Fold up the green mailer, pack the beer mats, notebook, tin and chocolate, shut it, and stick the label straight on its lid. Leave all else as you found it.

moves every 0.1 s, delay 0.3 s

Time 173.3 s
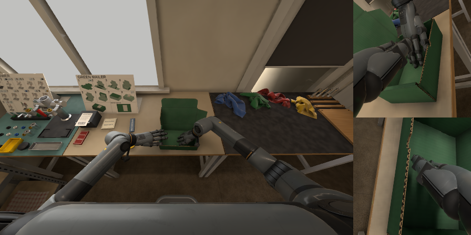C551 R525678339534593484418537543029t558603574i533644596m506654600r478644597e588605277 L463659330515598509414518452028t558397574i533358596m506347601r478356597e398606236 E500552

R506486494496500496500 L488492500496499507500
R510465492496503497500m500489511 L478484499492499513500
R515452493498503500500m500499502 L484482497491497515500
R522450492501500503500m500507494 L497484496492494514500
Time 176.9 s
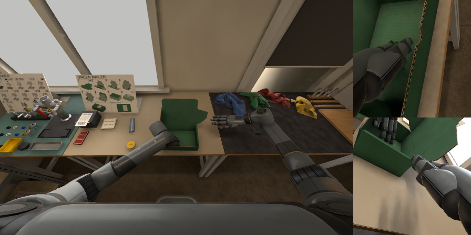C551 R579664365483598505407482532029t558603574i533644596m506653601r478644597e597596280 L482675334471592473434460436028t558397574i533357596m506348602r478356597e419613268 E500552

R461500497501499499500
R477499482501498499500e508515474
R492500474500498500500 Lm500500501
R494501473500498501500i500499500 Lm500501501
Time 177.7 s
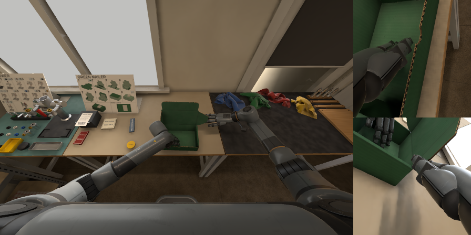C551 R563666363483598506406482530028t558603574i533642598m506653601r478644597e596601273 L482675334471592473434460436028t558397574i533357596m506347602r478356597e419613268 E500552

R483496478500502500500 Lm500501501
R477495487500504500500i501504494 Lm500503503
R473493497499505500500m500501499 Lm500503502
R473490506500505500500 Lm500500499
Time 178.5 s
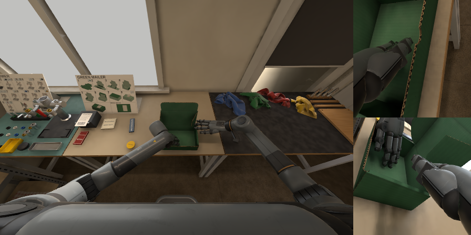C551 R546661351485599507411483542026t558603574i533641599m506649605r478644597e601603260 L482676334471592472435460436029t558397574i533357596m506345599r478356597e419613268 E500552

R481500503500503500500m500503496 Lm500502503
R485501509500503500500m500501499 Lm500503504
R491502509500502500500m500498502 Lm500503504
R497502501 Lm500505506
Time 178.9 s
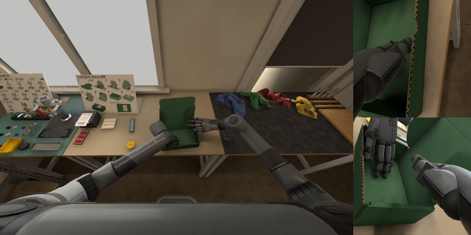C551 R536661353484598508413483546029t558603574i533641599m506655599r478644597e598605261 L482676334471591472435459436030t558397574i533357596m506344597r478356597e419613268 E500552

R502502487 Lm500505507
R505502472500498499500r500500499 Lm500505507
R511502462500497499500r500500499 Lm500507508
R520500459500498500500r500500499 Lm500505506
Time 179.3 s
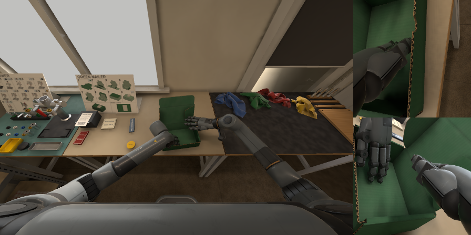C551 R534661353484598508414482547028t558603574i533641599m506653601r478645597e597605261 L482676334471591472435459436030t558397574i533357596m506344597r478356597e420613268 E500552

R525496465501501501500 Lm500505506
R524492477502505503500 Lm500506506
R520489490503510505500
R516486499504513506500e497500471 Lm500506506
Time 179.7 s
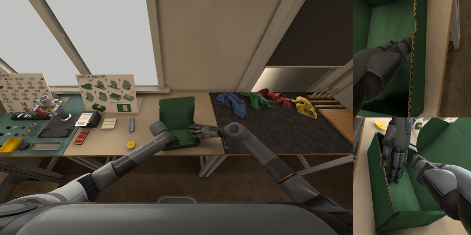C551 R541661337485598509413482545028t558603574i533641599m506653601r478642600e605602245 L482675334471591472435460436029t558397574i533357596m506345599r478356597e419613268 E500552

R514485504505514507500e493503473 Lm500508508
R513485505506514507500 Lm500507508
R513484504506515507500 Lm500507508
R514484504506515507500 Lm500508508
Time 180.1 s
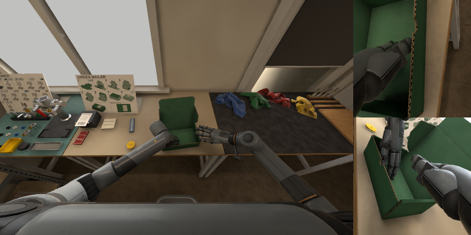C551 R548655334479596518423473557028t558603574i533641599m506653601r478642600e604601232 L482675334471591472434460436029t558397574i533357596m506346599r478356597e419613268 E500552

R511488503505512506500 Lm500508508
R505494502 Lm500508508
Lm500508509
Lm500508509
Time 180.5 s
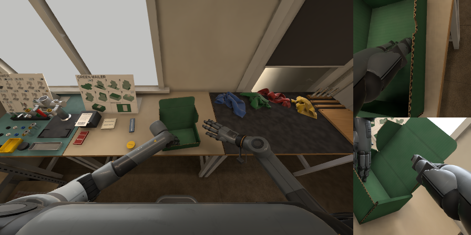C551 R554648336474591531440459569028t558603574i533641599m506653601r478642600e600602222 L483675334471592472434460436028t558397574i533357596m506347601r478356597e419613268 E500552

R500501500500500500500
R500500500 Lm500506507
R498493508501500501500
R493479524504500503500 Lm500506506
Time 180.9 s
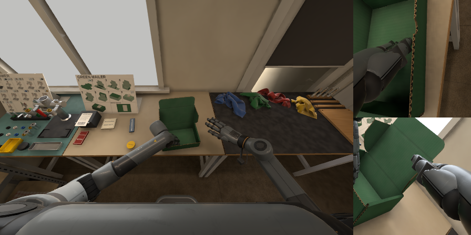C551 R555647337474591533443458570028t558603574i533641599m506653601r478642600e600602222 L483675334471592473434460436028t558397574i533357596m506348602r478356597e419613268 E500552

R488470535505501504500 Lm500506506
R482467536505502504500 Lm500505506
R476467533505503504500 Lm500506506
R470467530505504504500e500504530 Lm500505505
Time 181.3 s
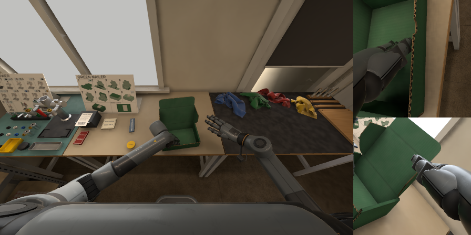C551 R553641344471588537445453569028t558603574i533641599m506653601r478642600e601604229 L483675334471592473434460436028t558397574i533357596m506347602r478356597e419613268 E500552

R466470528505505503500e496505531 Lm500508507
R462476526504504503500e490508531 Lm500506506
R459486524503503502500
R455499520
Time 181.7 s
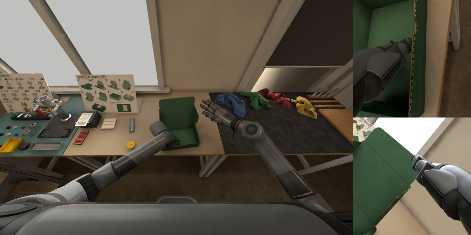C551 R539626360469584545452445568028t558603574i533641599m506653601r478642600e601605243 L483675334471592473434460436028t558397574i533357596m506347602r478356597e419613268 E500552

R456508516e459522519 Lm500505505
R464512512e462519511
R476514508500500500500e477510507
R490514503
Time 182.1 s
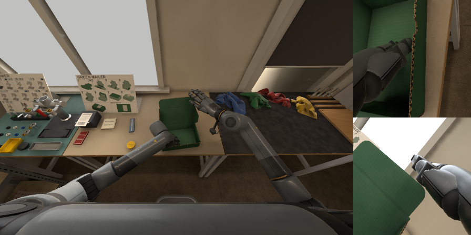C551 R521624369469582548455443568028t558603574i533641599m506653601r478642600e589612254 L483675334471592473434460436028t558397574i533357596m506348602r478356597e419613268 E500552

R499513501 Lm500506507
R501514500
R501512497i500501498
R502509489i500500499r500502498
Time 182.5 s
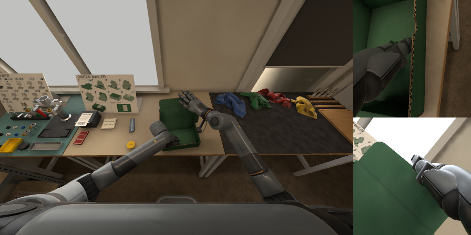C551 R515629371469582548454443568028t558603574i533641599m506653601r478642600e583615256 L483675334471592472434460436028t558397574i533357596m506347601r478356597e419613268 E500552

R502508484i500496503 Lm500506506
R503509482i500499500r500500499e505500483
R504509482i500496503r500501499e506499483
R503510483i500499500r500500499e504499483
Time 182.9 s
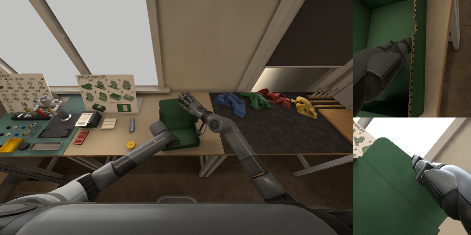C551 R515631368468581549455441567029t558603574i533644596m506653601r478645597e584615252 L483675334471592472434460436028t558397574i533357596m506347601r478356597e419613268 E500552

R503512484i499496503e503499484
R503516485i500498500r500499499e504499486
R502521489i499495503r500499500e504499490
R501523495i500496501r500499500e503498497
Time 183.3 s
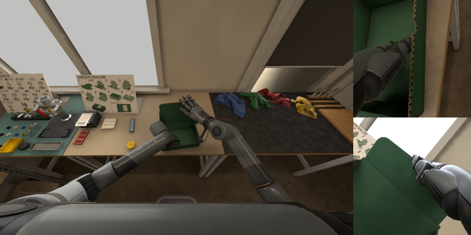C551 R516631360468580550456440567029t558603574i533644595m506653601r478646595e586615245 L483675334471592472434460436028t558397574i533357596m506347601r478356597e419613269 E500552

R502524496494501497500i499494505r500496503e495502495
R505526490488503493500i499495507r501494506e476511483
R508527484483504490500i499493509m500493509r501494506e462515476
R509520482480503489500i499493510m500493509r500497504e461513481
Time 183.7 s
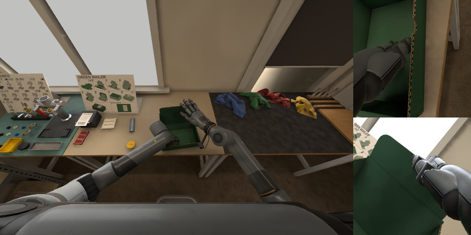C551 R516635356467579551456439566033t558603574i534647589m506657595r478648591e588614242 L483675335471592472434460436028t558397574i533357596m506347601r478356597e419613269 E500552

R508511484482502490500m500495506r500501501e469508490
R506511491486501493500i499495507e478506499
R504511498490501495500r500502498e486504504
R503509501i500498502r500499502e493502504
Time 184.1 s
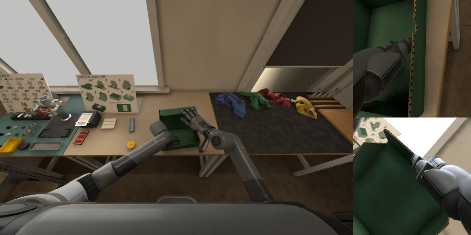C551 R519641348480591535453459578029t558603574i534644593m506653602r478643597e574618233 L483675334471592472434460436028t558397574i533357596m506347601r478356597e420613268 E500552

Ri500498502r500499502
Ri500499502
Ri500500501m500494507
R502506501
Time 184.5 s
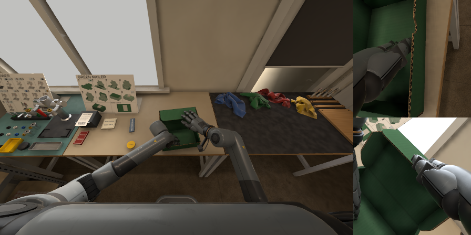C551 R520644346484595528451468581029t558603574i533640598m506655599r478646595e570619233 L483675334471592472434460436028t558397574i533357596m506347601r478356597e419613268 E500552

R502510501i500502498m500493507
R502513501
R502515501i500502498m500492508
R502513501
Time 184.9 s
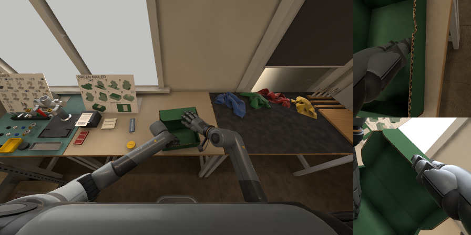C551 R520644346485595528451468581029t558603574i533640599m506655599r478646595e570619233 L483675334471592472434460436028t558397574i533357596m506347601r478356597e419613268 E500552

Lm500505507
hold
Rm500494507r500498502
Rm500494508
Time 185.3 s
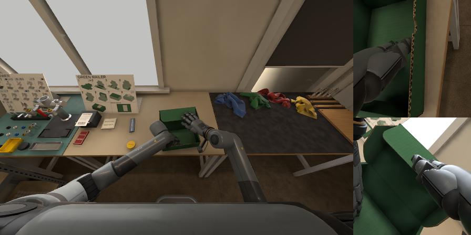C551 R520648346485595528451468581029t558603574i533643597m506654600r478646595e570619233 L483675334471592472434460436028t558397574i533357596m506347601r478356597e419613268 E500552

R502500498m500493508r500497503 Lm500504505
R503490493r500496504
R504482487r500499501
R507481481497500499500m500495505r500501499
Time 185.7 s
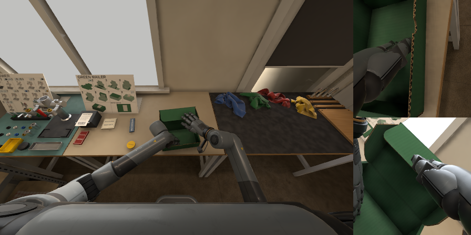C551 R520647346485595527452469582028t558603574i533643597m506652603r478644597e570619232 L483675334471592473434460436028t558397574i533357596m506347602r478356597e419613268 E500552

R513483479496500498500m500497503r500502498e509495486 L499503498497499502500
R521487482496501498500e513494488 L501499497497496502500m500503503
R530491490495501498500m500501499e515494493 L504491495497492503500
R540496501495502497500m500504496e517495503 L507479493497488502500
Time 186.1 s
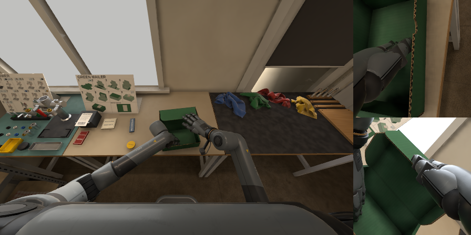C551 R524639338486596524451472583026t558603574i533643597m506647607r478643598e572618227 L483675334472592473434460436028t558397574i533357596m506348603r478356597e419613268 E500552

R544500508495503497500m500505494 L507466492499489501500m500498497
R542501509495503498500m500504495 L501455492499494501500m500495494
R537500508496502498500 L493453493500497501500
R531501507497502498500 L486460494502496499500m500495494
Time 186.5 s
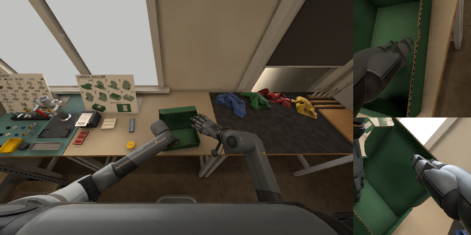C551 R540637336490598518453480586027t558603574i533643597m506650604r478644597e579616226 L485666331475591467445458428025t558397574i533357596m506354609r478356597e421615266 E500552

R526500506497502498500 L480472494505492498500
R520500505 L474487494509487497500m500496495
R516500503498501499500 L470498494511485496500m500496495
R515500503498501499500 L469501494512484496500
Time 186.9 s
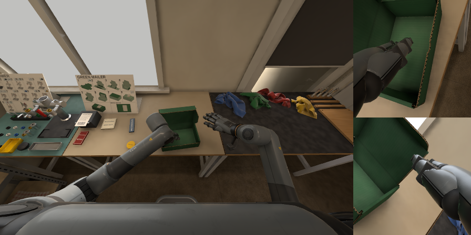C551 R553638339493599513455485588028t558603574i533643597m506652602r478644597e583614230 L481650328478592468449461423026t558397574i533357596m506352607r478356597e416614262 E500552

R515500503499501499500 L469501494512483496500
R515501503499501498500 L470501494512483496500
R515501504498501499500 L471501494512484497500
R516501504498501499500 L471501493512484497500
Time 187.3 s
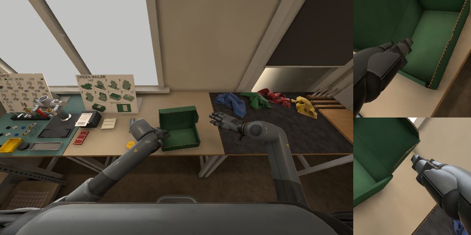C551 R561637341494599511456488589028t558603574i533643597m506652602r478644597e586614232 L469649326490598480467478408026t558397574i533357596m506351606r478356597e408613243 E500552

R513500503499501499500 L476501495510487497500
R506500501 L488501497
L497501499501499500500
hold
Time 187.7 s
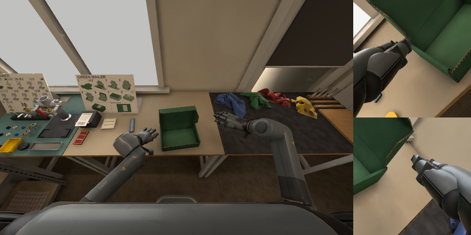C551 R568638342496600508457491590028t558603574i533643597m506652602r478644597e588613234 L456649324499600497491497400026t558397574i533357596m506351606r478356597e406609225 E500552

hold
L500501500500500500500
hold
Lt511507503i500501501
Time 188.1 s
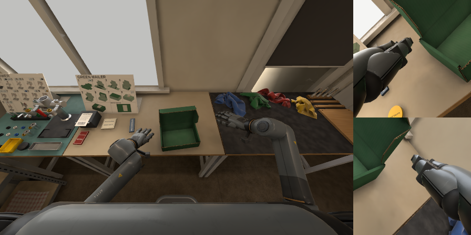C551 R569638343497600508457491590028t558603574i533643597m506652602r478644597e588613234 L455649324500600499493499400026t558397574i533357596m506351606r478356597e406609223 E500552

Lt528536518i499505505m500498497r500502501
Lt520574536i499509508m500509502r501505503
Lt482604539i499511508m500513502r501510505
Lt434608515m500520503r501510505
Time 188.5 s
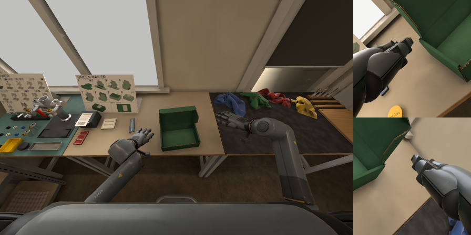C551 R569638343497600508457491590028t558603574i533643597m506652602r478644597e588613234 L455649324500600499493499400030t564401576i533358597m506351606r478356597e406609224 E500552

Lt442572498m500508497
Lt464536488m500503497r500503501
Lt487513490
Lt493506493r500501500
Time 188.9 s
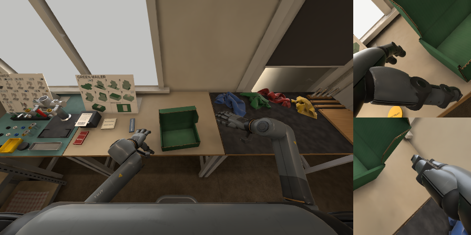C551 R569638343497600508457491590028t558603574i533643597m506652602r478644597e588613234 L455649324500600499493499400096t540517618i532370606m506369610r479367603e406609223 E500552

hold
hold
L480501515500498500500t500497502i500503503m500504503r500503503
L459502530t500494506i499509508m500509508r501509508
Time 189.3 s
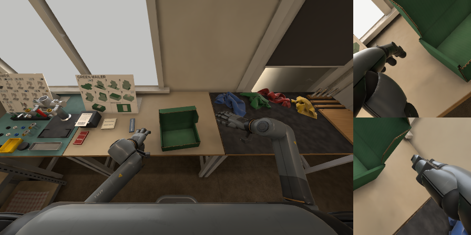C551 R569638343497600508457491590028t558603574i533643597m506652602r478644597e588613234 L455649324500600499493499400096t518537607i532370606m506369607r479369604e406609223 E500552

L451502536500498500500t500488510i499512510m500512510r501512510
L451502536500497500500t500489508i499511509m500511509r501511508
L452502535501497500500t500495503i499506504m500505504r501506504
L453501534501497500500i500503502m500503502r500503502
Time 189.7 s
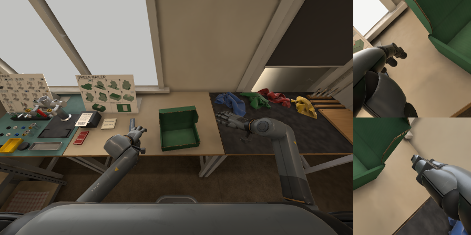C551 R569638343497600508457491590028t558603574i533643597m506652602r478644597e588613234 L441650334500600499496499400096t517530612i531378613m506377614r480377611e401607229 E500552

L454501534501497500500
L453502535t500499500i500501500
L452503534501498500500i500501500
L452502534501497500500t500499500
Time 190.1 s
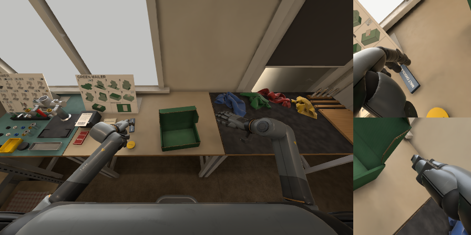C551 R569638343497600508457491590028t558603574i533643597m506652602r478644597e588613234 L420651350500600499500499400096t517523617i530384618m506383619r481383615e396604239 E500552

L452502534501497501500t500499500
L453502534500497501500
L453502534500497500500
L454502534501497500500
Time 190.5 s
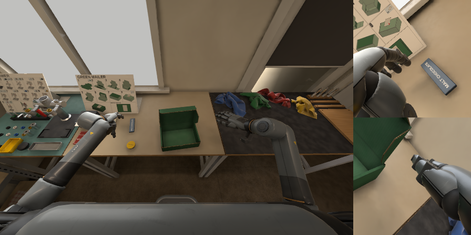C551 R569638343497600508457491590028t558603574i533643597m506652602r478644597e588613234 L399652365500600500503500400096t517523617i530385618m506383619r481384616e392600251 E500552

L454503534
L457503531501498501500
L473501519
L492500506
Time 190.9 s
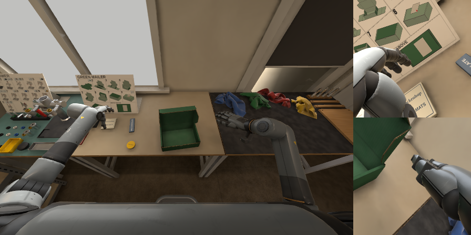C551 R569638343497600508457491590028t558603574i533643597m506652602r478644597e588613234 L381653378501600500507500400096t517522617i530385618m506383619r481384616e392595268 E500552

hold
hold
hold
hold
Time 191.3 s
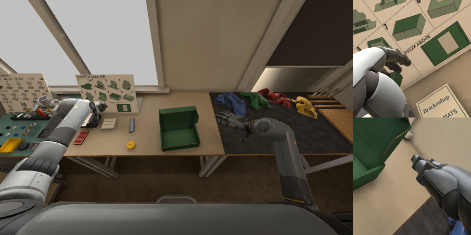C551 R569638342497600508457491590028t558603574i533643597m506652602r478644597e588613233 L371653385500600500508500400096t517522617i530385618m506383619r481384616e394592275 E500552

L500502500
hold
hold
hold
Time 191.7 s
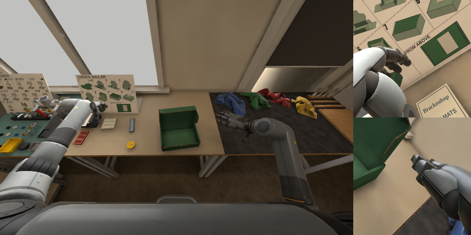C551 R569638343497600508457491590028t558603574i533643597m506652602r478644597e588613234 L371654385500600500508500400096t517522617i530385618m506383619r481384616e394592275 E500552

R500502500 L501502500
R500508500e503507500 L501508500e499507500
R500516500e503516500 L500516500e499516500
R500523500e501521500 L499523500e500521500
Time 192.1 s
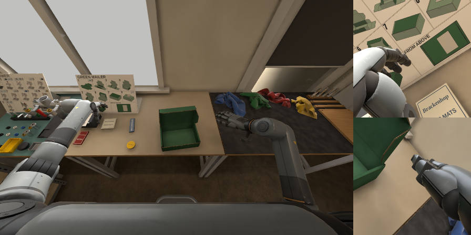C551 R569638343497600508457491590028t558603574i533643597m506652602r478644597e588613234 L371654385500600501508501400096t517522617i530385618m506383619r481384616e394593275 E500552

R500526500e498522499 L500526500e502522501
R500524500e499521499 L500524500e501521501
R500520500e500520500 L500520500e500520500
R500519500e500520500 L500518500e500520500
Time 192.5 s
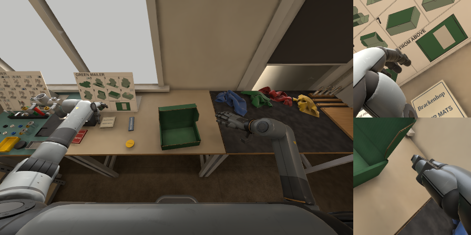C551 R569639343497600508457491590028t558603574i533643597m506652602r478644597e589614233 L371655385500600500508500400096t517522617i530385618m506383619r481384616e394594275 E500552

R500518500e500520500 L500518499e500520500
R500514500e502519501 L500514499e498518499
Re502511502 Le498510499
L500500500
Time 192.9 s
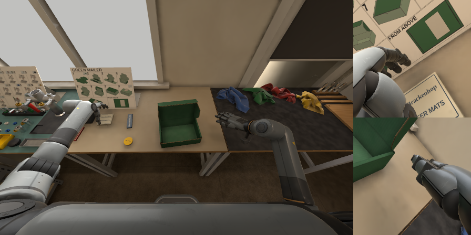C551 R569640343497600508457491590028t558603574i533643597m506652602r478644597e589614233 L371656385500600500508500400096t517522617i530385618m506383619r481384616e394594275 E500552

hold
hold
hold
L500501500
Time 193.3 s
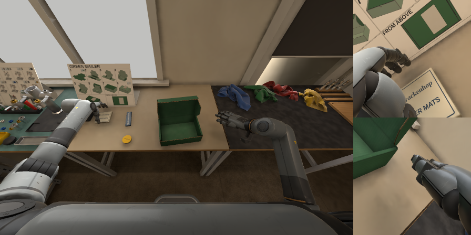C551 R569638343497600508457491590028t558603574i533643597m506652602r478644597e589612234 L371654385500600500508500400096t517522617i530385618m506383619r481384616e393592275 E500552

L500503500
L500505500
L500506500
L500506501499500500500
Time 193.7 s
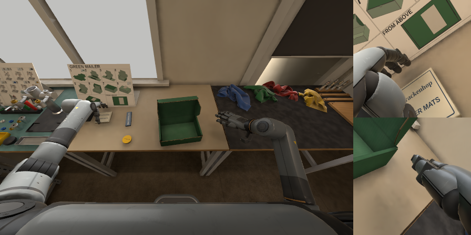C551 R569638343497600508457491590028t558603574i533643597m506652602r478644597e589612234 L371654385500600500508500400096t517522617i530385618m506383619r481384616e394592275 E500552

L500505501
L500505500
L500506500
L500506500
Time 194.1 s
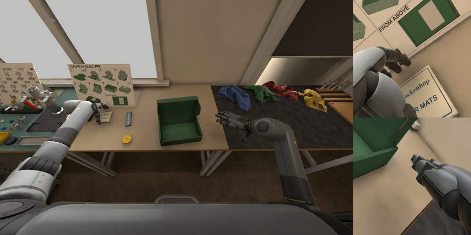C551 R569638343497600508457491590028t558603574i533643597m506652602r478644597e589612234 L371657385500600500508500400096t517522617i530385618m506383619r481384616e395593276 E500552

L500505500
L500506500
L500506500
L500506500
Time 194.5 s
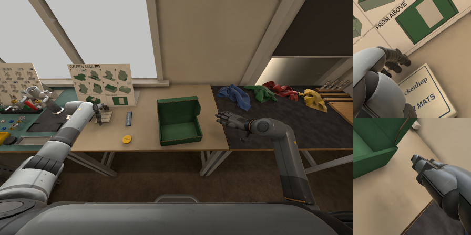C551 R569638343497600508457491590028t558603574i533643597m506652602r478644597e589612234 L371660385500600500508500400096t517522617i530385618m506383619r481384616e396593277 E500552

L500505500
L500505500
L500505500
L500500500
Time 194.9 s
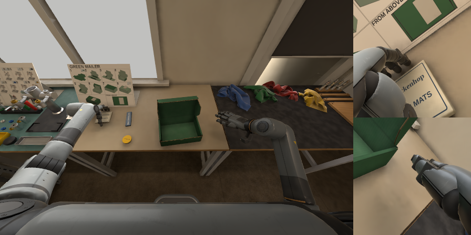C551 R569638343497600508457491590028t558603574i533643597m506652602r478644597e589612234 L371662385500600500508500400096t517522617i530385618m506383619r481384616e397594278 E500552

hold
hold
hold
hold
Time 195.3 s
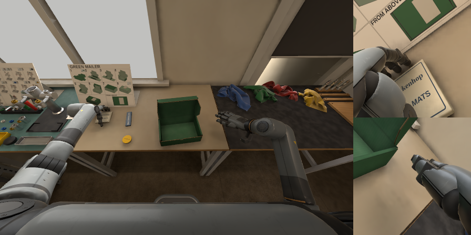C551 R569638343497600508457491590028t558603574i533643597m506652602r478644597e589613234 L371662386500600500508500400096t517522617i530385618m506383619r481384616e397594278 E500552

hold
Lt500498501m500502501r500502501
L500500499t500495503i500504503m500505503r501505503
Lm500505503
Lt499497501i499505503m500506503r500505503
Lt499501499i499506503m500507503r500505503
L500502500t500501499i499506503r500505502
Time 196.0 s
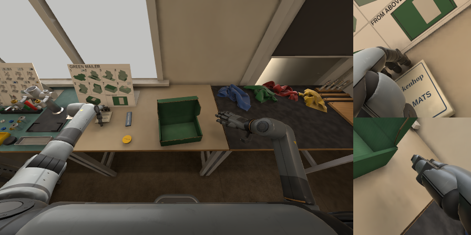C551 R569638343497600508457491590028t558603574i533643597m506652602r478644597e589612234 L371662385500600500508500400096t517519619i530387620m506384620r481388618e397594278 E500552

Lt500497502m500507503r500505501
Li500504502r500505501
Li500504501m500507502r501506500
Lt500496502i500503501m500507502r501506500
